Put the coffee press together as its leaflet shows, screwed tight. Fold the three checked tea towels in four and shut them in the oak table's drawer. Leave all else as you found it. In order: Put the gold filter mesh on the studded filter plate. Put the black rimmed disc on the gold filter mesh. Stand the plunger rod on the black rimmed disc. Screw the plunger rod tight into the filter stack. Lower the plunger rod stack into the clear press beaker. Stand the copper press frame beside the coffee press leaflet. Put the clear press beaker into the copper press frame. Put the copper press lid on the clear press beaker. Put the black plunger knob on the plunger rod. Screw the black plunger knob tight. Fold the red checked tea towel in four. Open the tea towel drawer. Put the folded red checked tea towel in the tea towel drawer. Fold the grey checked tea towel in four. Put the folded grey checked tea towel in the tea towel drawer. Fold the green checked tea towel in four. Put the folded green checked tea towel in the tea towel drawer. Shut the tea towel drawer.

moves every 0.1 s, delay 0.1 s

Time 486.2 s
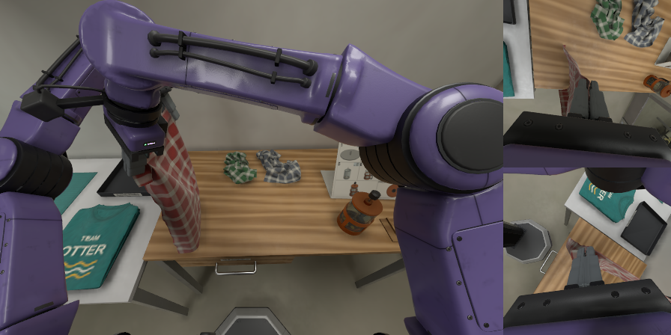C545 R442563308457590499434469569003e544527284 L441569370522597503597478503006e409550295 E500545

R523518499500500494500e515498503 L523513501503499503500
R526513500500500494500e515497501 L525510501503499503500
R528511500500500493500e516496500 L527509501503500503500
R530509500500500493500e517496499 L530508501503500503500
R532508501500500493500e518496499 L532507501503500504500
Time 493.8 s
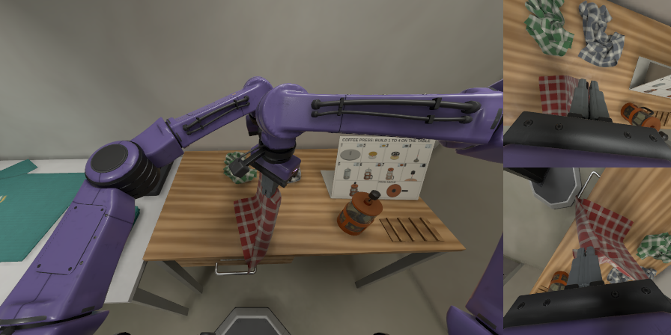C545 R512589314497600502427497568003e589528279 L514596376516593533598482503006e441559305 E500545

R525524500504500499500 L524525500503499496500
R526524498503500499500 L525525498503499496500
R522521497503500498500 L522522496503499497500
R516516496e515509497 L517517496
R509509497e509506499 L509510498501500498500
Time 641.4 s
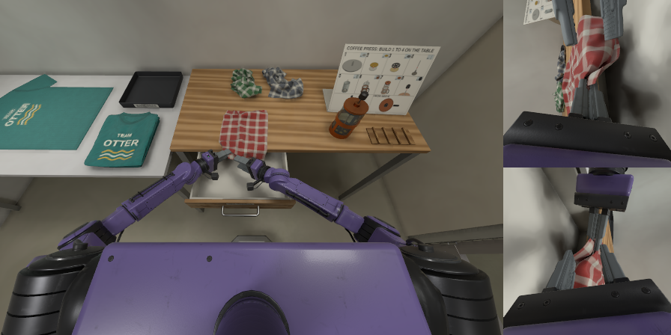C562 R484666345422529555476404517045e591633263 L474668358572526564481597483003e391624258 E500562

R510499496 L499485501499499501500
R513499495 L500481502499499502500
R514498494 L499479502498499502500
R515498494 L499478501498499502500
R515498494 L499477501498499502500
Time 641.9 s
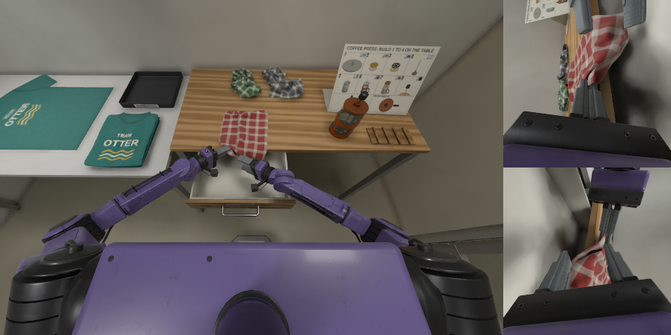C562 R489665343422529555476404517056e595632261 L474660359571528565479596481003e387618261 E500562

R515498494 L499478501
R512498495 L499481501499499502500
R510499496 L499486501
L499492501
hold
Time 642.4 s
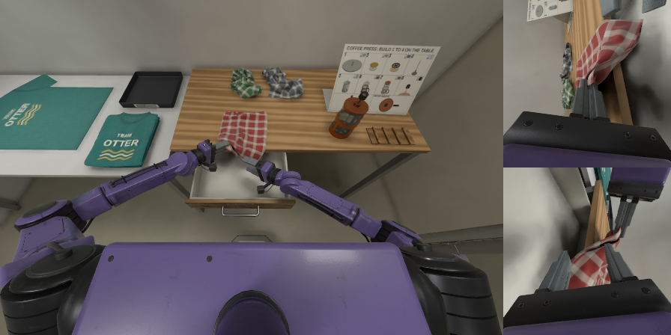C562 R494664341422529555476404517056e600629259 L474652360569531565477595479003e381606267 E500562

R500501499 L500500500
hold
hold
R501500500 L501500500498500500500
R502499500500501500500 L501498499497500499500
R504498499 L502494499494500499500
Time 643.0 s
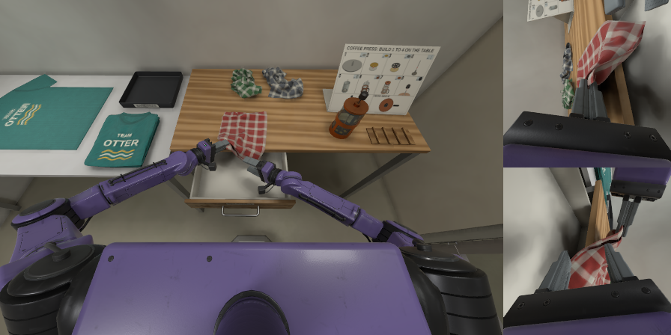C562 R495664340422529555476404517056e601629258 L474651360569531565477595478003e381605268 E500562

R506496498500501501500 L502492498491499498500
R508494498501501502500 L502487498488499498500
R509494498 L503486497486499497500
R510493498502501502500 L503483497485499497500
R510492498 L504481496484499497500
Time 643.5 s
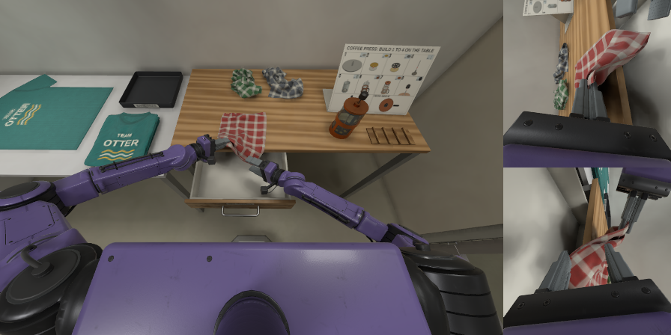C562 R498661340422527557478404516056e603628256 L475646359570538561481591464003e379593274 E500562

R511492498502501502500 L504479496484499497500
R511492498501501502500 L505478495483499497500
R511492497501501502500 L506477495483499496500
R511492497501501502500 L507475494483499496500
R511492497502501502500 L507473494484498497500
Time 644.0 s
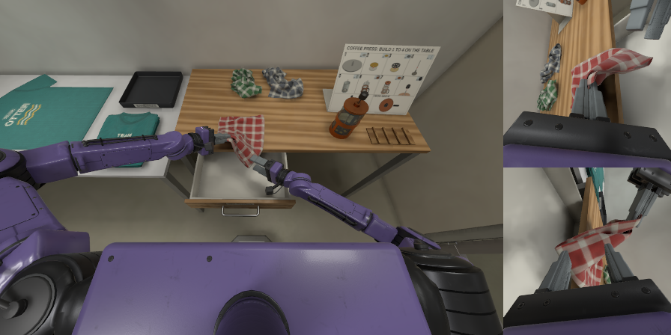C562 R502657339423524558481403515056e607626254 L477637357571548551487581443003e380572282 E500562

R511492498502501502500 L508472493484497497500
R511492498502501502500 L508470492484497497500
R510492498501501502500 L509469491484497497500
R510492498501501502500 L509468490484497497500
R510492497501501502500 L509468489485497497500
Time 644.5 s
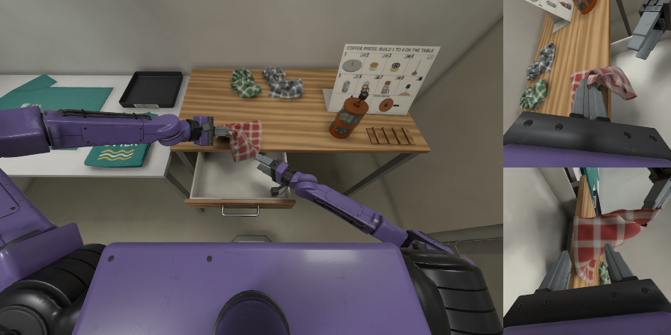C562 R507654338423521560484402513056e611624251 L480624353572555542494566425003e386550284 E500562

R510493497501501502500 L509470489486497498500
R508495498 L508474490489498498500
R506496499501501501500 L506480493491498499500
R504498500 L504487495494499499500
hold
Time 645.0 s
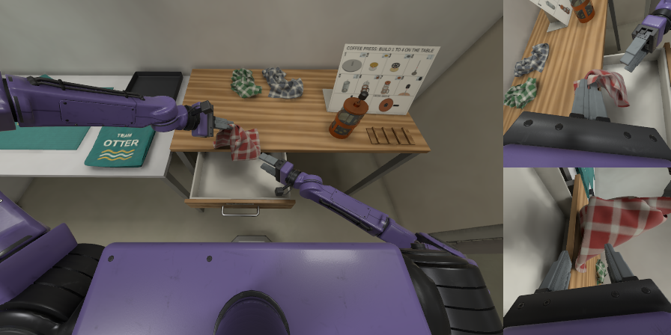C562 R510651337423518561486402512056e613621249 L483612349572560535499551414003e395531281 E500562

hold
hold
L501500500500500499500
hold
hold
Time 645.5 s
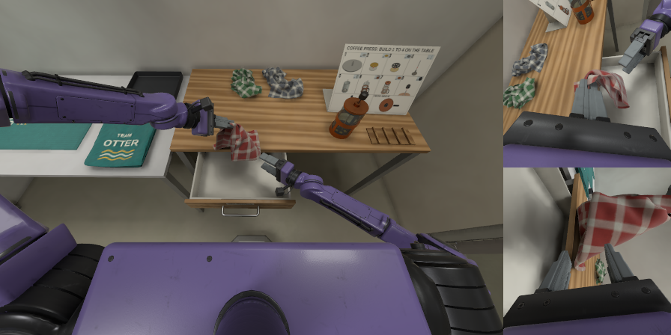C562 R511650337423518562486402512056e614621248 L483611349572560534499550413003e397529280 E500562

L500501500
hold
hold
hold
hold
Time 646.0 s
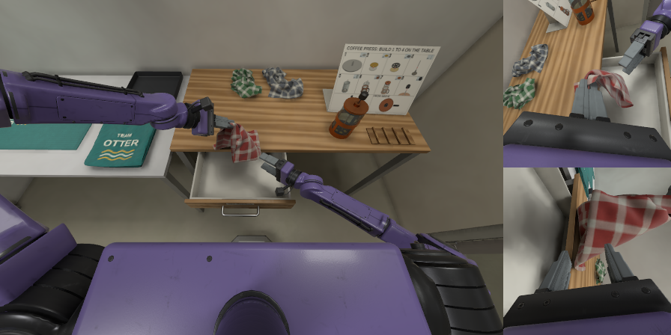C562 R511650337423518562486402512056e614621248 L483611349572560534499550413003e397529280 E500562

hold
hold
hold
hold
hold
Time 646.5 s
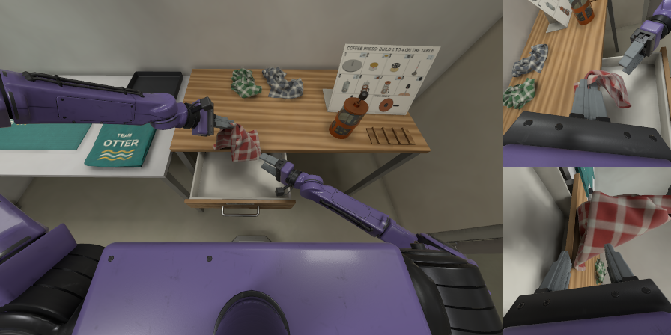C562 R511650337423518562486402512056e614621248 L483611349572560534499550413003e397529280 E500562

hold
hold
hold
hold
hold
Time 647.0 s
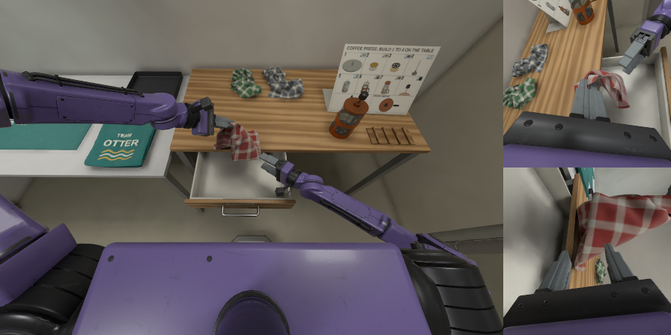C562 R511650337423518562486402512056e614621248 L483611349572560534499550413003e397529280 E500562

hold
hold
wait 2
R500500500499500501510 L499500501499498500500
R500499500498501503500 L499499502499496500500
R501498500496501505500 L498498504500493500500
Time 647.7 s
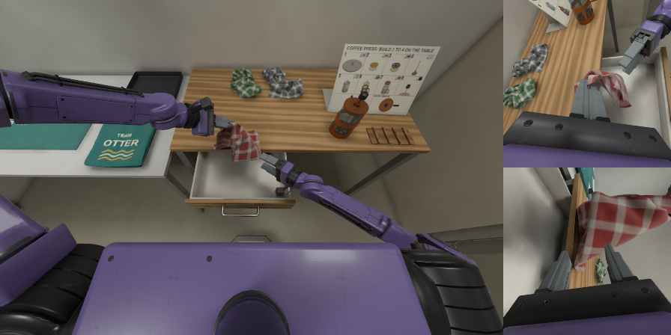C562 R511650337423518562486402512065e614621248 L483611349572560534500550413003e397529280 E500562

R501497499493502508500 L498496506500490500500
R502495500491502510500 L496494508500487500500
R502494499488503512500 L494492511500483500500
R502493500487503514500 L493492512500481500500
R502492500485504516500 L492491513500478500500
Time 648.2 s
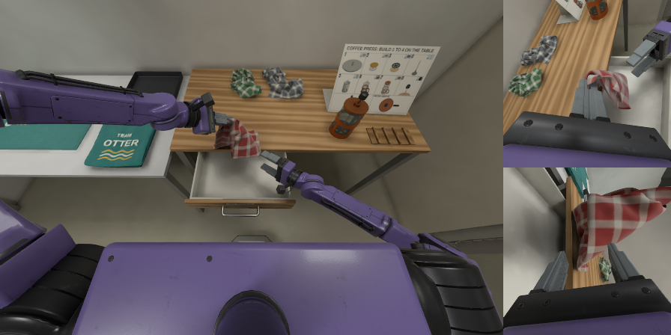C562 R511648337423515562498403522066e615620248 L482609352566560545513549414003e397528279 E500562

R501491500484504517500 L491490513500477500500
R501491500484504517500 L491490513501477500500
R501491500484504517500 L490490513501477500500e507494499
R501491501484504517500 L489491513501477500500e511492500
R500490501484504517500 L488491513500476500500e515489501
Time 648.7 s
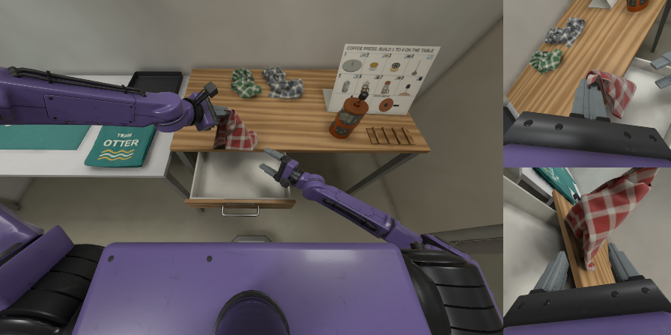C562 R512644337423511563523413544066e615620248 L478605358548560564540550423003e398526278 E500562

R500490500484504517500 L488491512500476500500e518488502
R500490500484504517500 L488491511500476500500e520487503
R499491500484504517500 L488491511501476500500e523486503
R498490501484504518500 L487491511501477500500e525487503
R496490501484504518500 L486492511500477500500
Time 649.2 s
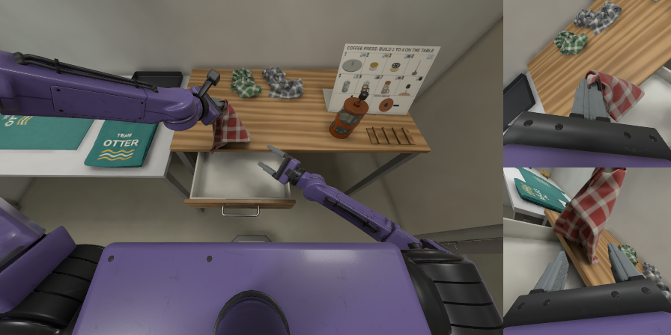C562 R512640337425507565546435560066e614622244 L473600363523560577564550442003e405521278 E500562

R495490502485503518500 L485493510500477500500
R494490502485503518500e481518485 L485493510500476500500
R494490502485503518500e482515488 L485493509500476500500
R493490502485504517500e482515489 L485493509500477501500
R493491502486504516500e487510495 L485493507500479501500
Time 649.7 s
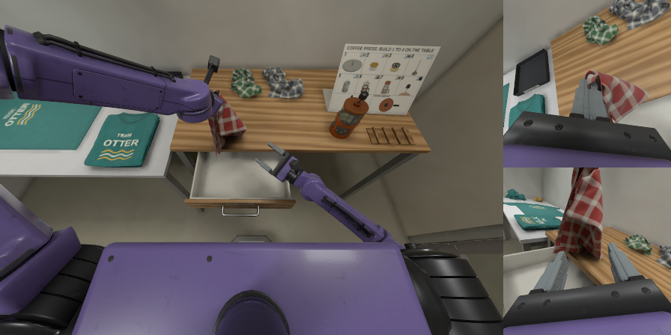C562 R510635338427503568563466570066e607628239 L467597367496560580581549467003e416516279 E500562

R493491502487504515500e489508498 L486494506500480501500
R493492502488503514500 L488495505500483500500
R494494502491501511500 L490497505500485500500
R495497502493500508500 L493498503501490500500
R496499501496500505500 L495499502501493500500
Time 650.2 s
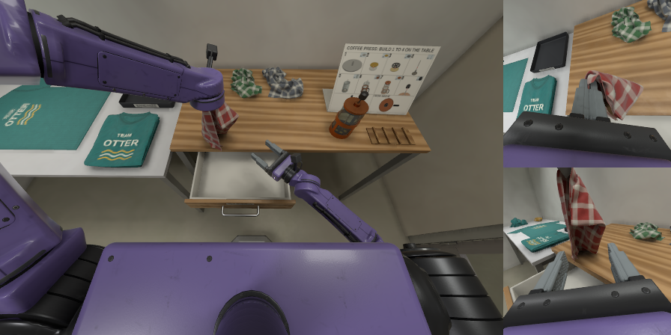C562 R507631339430500571571493570066e602632237 L461594370473560575586550491003e424515281 E500562

R498500501498500503500
L499500500500498500500
hold
hold
hold
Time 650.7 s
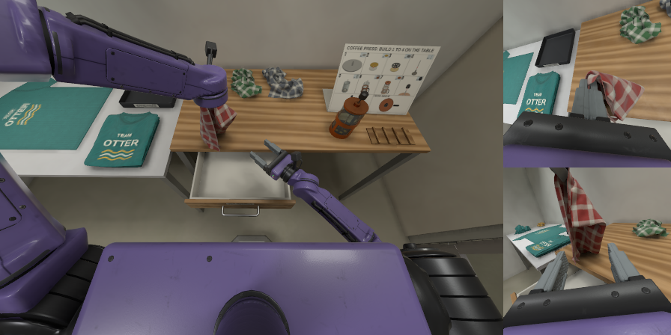C562 R506631339429499571571499571066e601633238 L460593371468560574587550497003e427515282 E500562

hold
hold
hold
hold
hold
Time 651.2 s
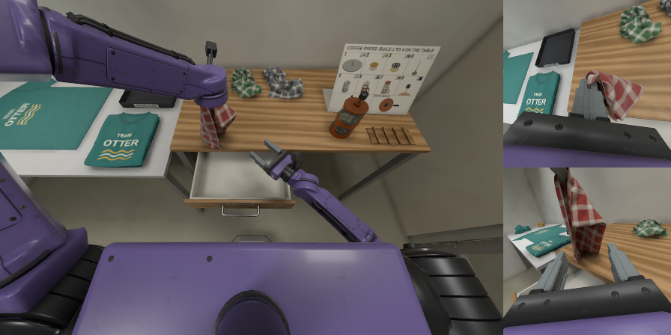C562 R506631339429499571571499571066e601633238 L460593371468560574587550497003e427515282 E500562

hold
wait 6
L499501500500497500500
L499501500500494500500
L498501499500490500500
L498500499500486500500
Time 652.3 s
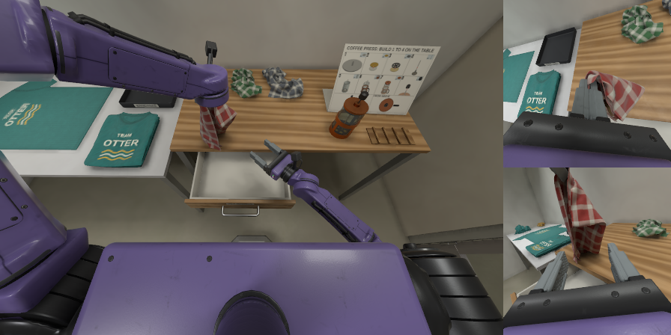C562 R506631339429499571571499571066e601633238 L460593371466560573587550499003e428515282 E500562

L498500498500482500500
L498501498500480500500
L498501498500480500500
L498501498500480501500
L498501498500480501500
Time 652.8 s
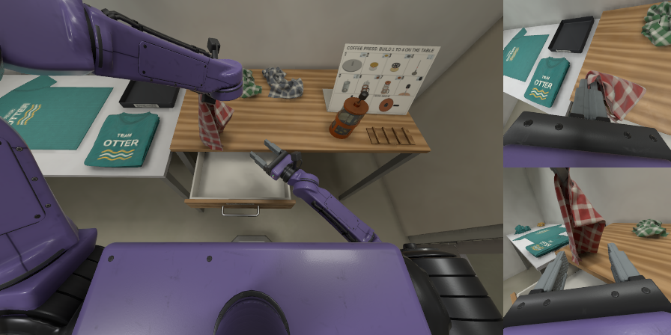C562 R506631339429499571571499571066e601633238 L459593370450560562584550520003e436516285 E500562

L498501497500480500500
L498501497500481500500
L498501497500482500500
L499501497500486500500
L500501498500489500500
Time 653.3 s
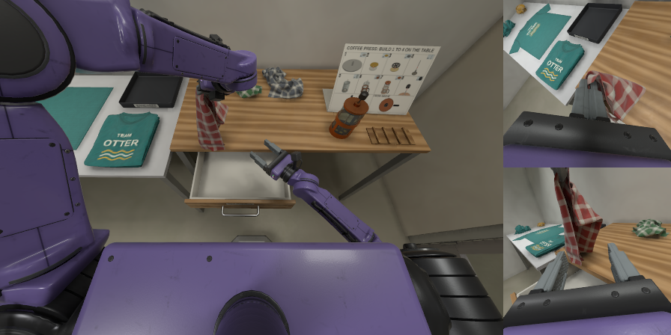C562 R506631339429499571571499571066e601633238 L458593369434560545575550543003e446520289 E500562

hold
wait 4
L500500500
L499500500
hold
L499500500
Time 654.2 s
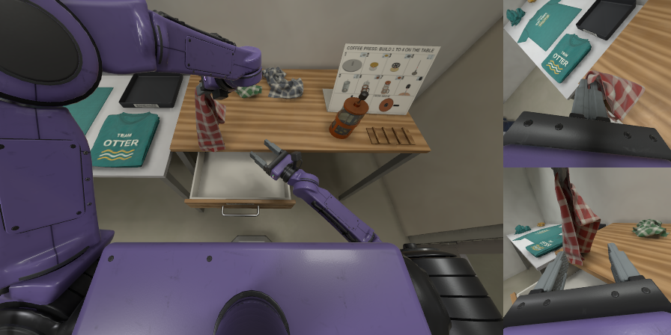C562 R506631339429499571571499571066e601633238 L458593369430560538571550550003e449522290 E500562

hold
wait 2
R498499499500500501500
R492491498502498504500
R482479496505496508500
R473465494508494513500
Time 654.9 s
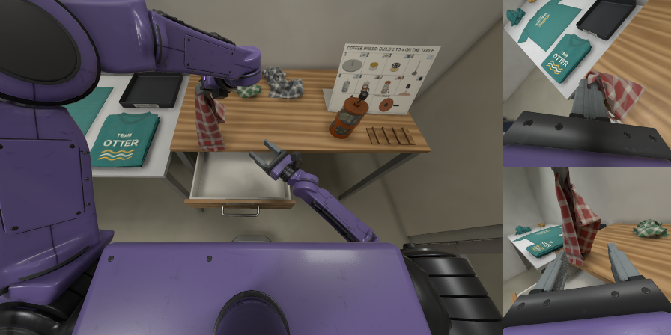C562 R505630339429498571571500571066e601633238 L457593369430560538571550550003e448522290 E500562

R465452490510493518500e493502527
R462443487511492522500
R463438487511494524500e492497544
R467440488509496525500e491493550
R472447491506499524500e490489554
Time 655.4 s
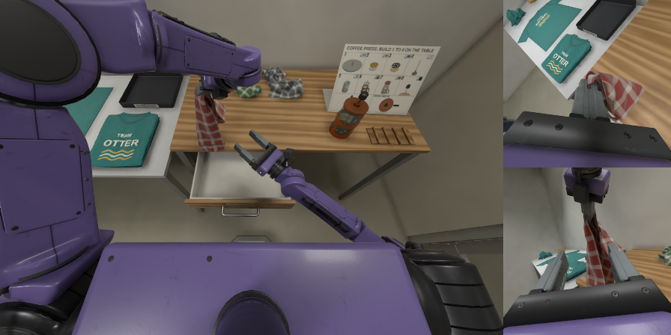C562 R491609335427469561562507578066e597634250 L458593369430560538571550550003e448522290 E500562

R476461496501503520500e490483557
R479478502496507514500e489478558
R482498508491511506500e489473556
R485518513487514497500e489469553
R490535517485516489500e490466548
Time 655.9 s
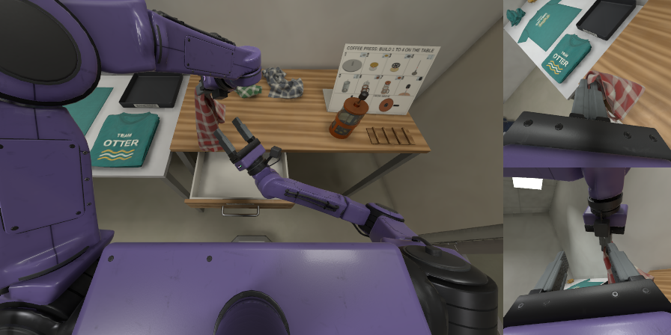C562 R481594334442451565563523574066e593627274 L458593369430560538571550550003e448522290 E500562

R496547519484517482500e491464543
R505555520485518476500e492464537
R512555518486518474500e493465532
R518551516488516474500e495468526
R520543513490514477500e496473520
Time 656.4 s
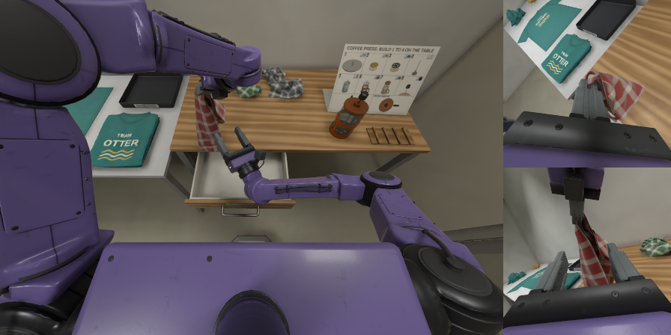C562 R480612341453480586584518551066e589612292 L458593369430560538571550550003e448522290 E500562

R519533510493510482500e496479514
R513520506495507488500
R507510503
hold
R500501500
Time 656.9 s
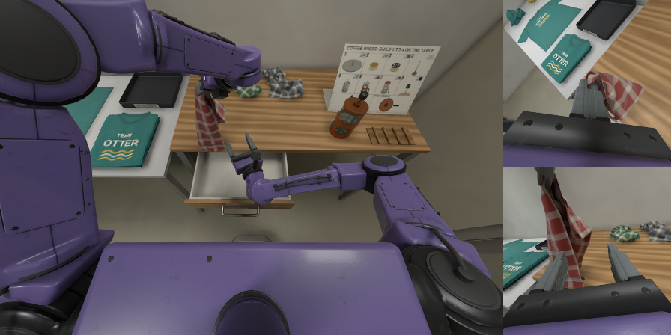C562 R486625346463500593593500537066e588604297 L458593369430560538571550550003e448522290 E500562

hold
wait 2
R494501503501501498472
R487501506502502497500
R479502512504504494500
R474502516505506492500
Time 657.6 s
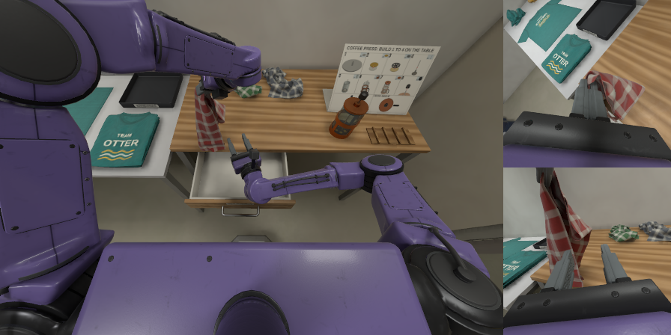C562 R485625347464500593593498536038e585604298 L457593369430560538571550550003e448522290 E500562

R474501519506507491500
R476501521505507491500
R481500524504505494500
R486500526502503496500
R491500525
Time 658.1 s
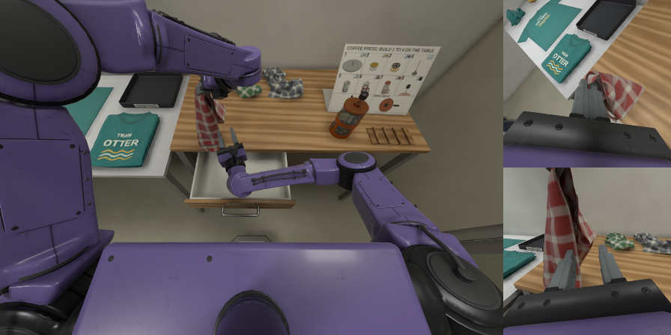C562 R475626355473496596595485526038e571605301 L458593369430560538571550550003e449522290 E500562

R495500521
R498500513
R500500506
hold
hold
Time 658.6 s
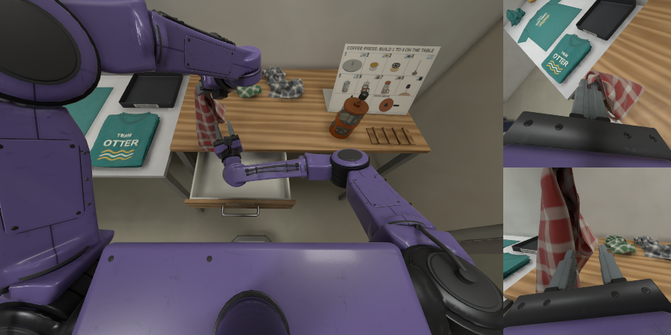C562 R472625363474496596595483525038e567604303 L458593369430560538571550550003e449522290 E500562

R500501500
R500501501 L500501500
R500501504
R500501508
R499500513
R498500516
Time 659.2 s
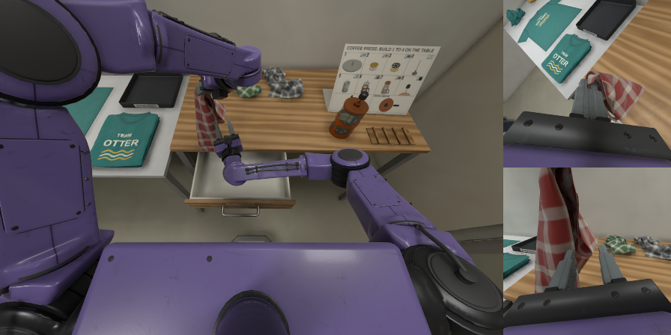C562 R472625364474496596595483525038e567604303 L458593369430560538571550550003e448522290 E500562

R496500518
R495500518
R495500516
R496500512
R497500507
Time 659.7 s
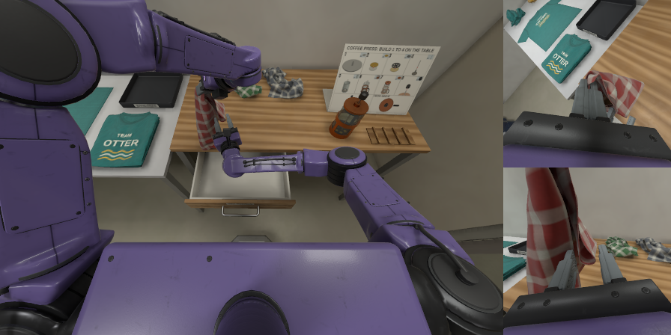C562 R471625372474496596595483525038e564602303 L458593369430560538571550550003e449522290 E500562

hold
hold
hold
hold
hold
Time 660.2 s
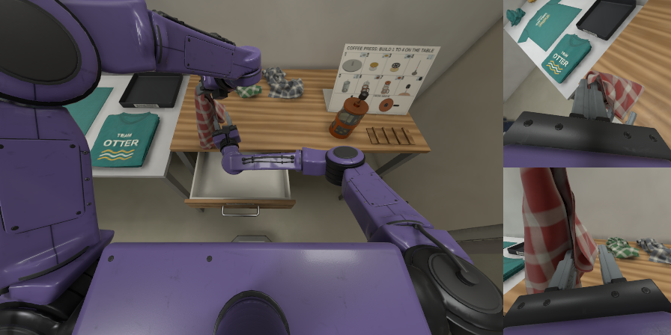C562 R470625373474496596595483525038e563602304 L458593369430560538571550550003e448522290 E500562

hold
hold
hold
hold
hold
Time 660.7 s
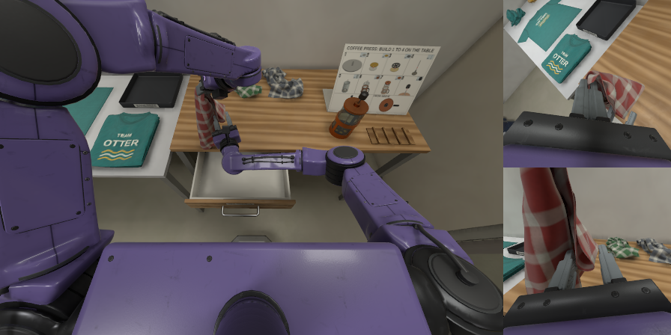C562 R470625373474496596595483525038e563602304 L458593369430560538571550550003e448522290 E500562

hold
hold
hold
R500501500500500500462
hold
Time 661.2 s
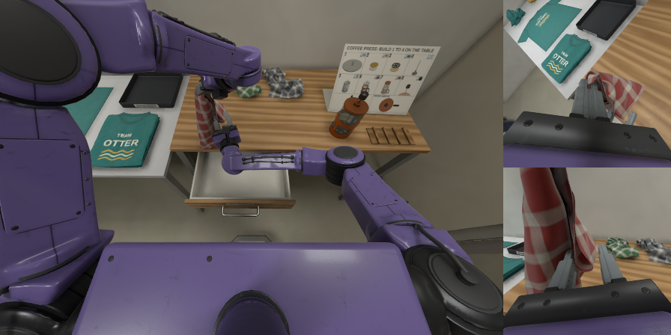C562 R470625373474496596595483525038e563602304 L458593369430560538571550550003e448522290 E500562

hold
hold
hold
hold
hold
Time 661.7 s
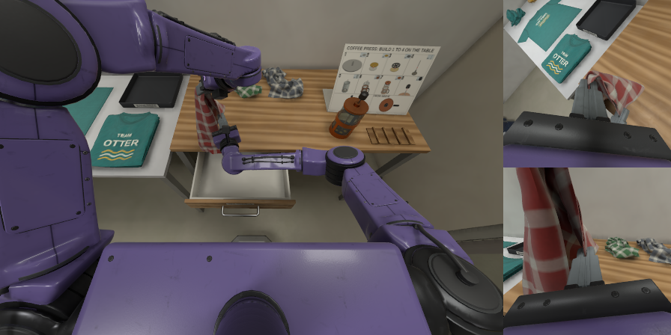C562 R470625374474496596595483525003e563602304 L458593369430560538571550550003e448522290 E500562

hold
hold
hold
hold
hold
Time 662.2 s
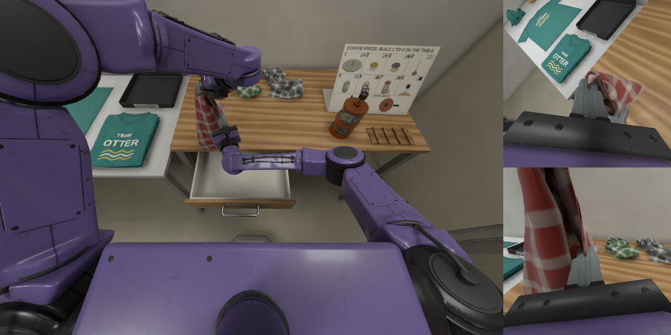C562 R470625373474496596595483525003e563602304 L458593369430560538571550550003e448522290 E500562

hold
hold
hold
hold
hold
